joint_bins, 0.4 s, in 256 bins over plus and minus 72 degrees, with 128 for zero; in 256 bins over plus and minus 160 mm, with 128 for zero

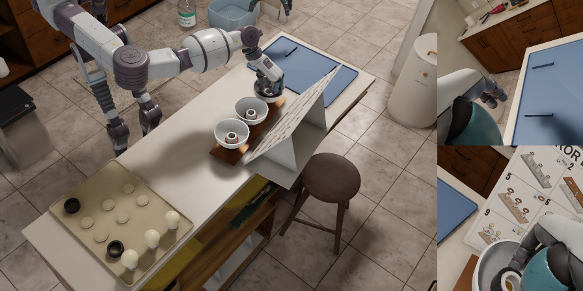R joints 103 -5 -94 81 47 -75 78, 688 356 89, -1 1 -100, 96 27 0, 26, tips 18 25 153, 23 89 154, 9 54 85. L joints 119 119 -95 137 55 -77 66, 382 612 195, 0 0 -100, -71 -71 0, 119, tips 22 22 148, 30 -138 149, 6 -138 150. Torso joints 492. Camera 1557 -552 1267, -50 38 -78, 60 80 0

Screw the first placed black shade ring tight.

127 120 129 121 126 108 153 23 130 128 128 128 128 128 128 128 124 128 128 128 128 128 128 128 255 128 128 128 128 128 128 128 128 128 127
